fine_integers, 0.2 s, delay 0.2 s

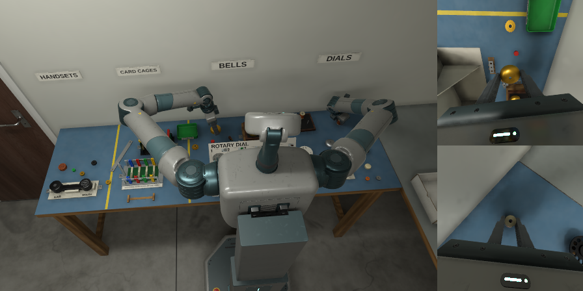R 680 -612 22, 24 -43 -87, -87 -50 0, 28. L 576 139 168, 3 -19 -98, 99 15 0, 57. Base. Camera -429 167 1421, 58 -2 -81, -7 -100 -2
68000,-61229,2171,24310,-14054,6411,2845,57561,13854,16789,19460,22711,-1811,5685,0,0,0

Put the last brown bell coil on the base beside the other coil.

68590,-58226,5716,24306,-14055,6417,1844,57556,13843,16815,19460,22710,-1808,4674,0,-10,-2
